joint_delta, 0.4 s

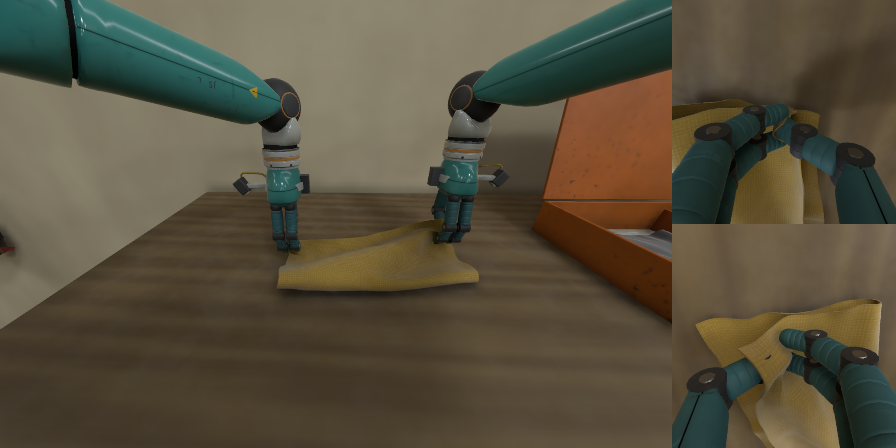R joints 87 39 -91 54 102 -74 -149, 580 -207 42, -5 1 -100, -100 1 5, 0, tips 0 -4 142, 12 5 143, -12 5 145. L joints 86 25 -84 49 -85 77 41, 567 87 32, -6 -1 -100, 100 1 -6, 0, tips 0 1 142, 12 -4 146, -12 -3 145. Torso joints 486. Base. Head 0 28. Camera 199 0 270, 88 0 -47, 0 -100 0

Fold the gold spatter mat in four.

R489488501483494508493500t500516490i500487493m500486492 L497497499495499498497500t500483489i500517491m500515492 B500500500
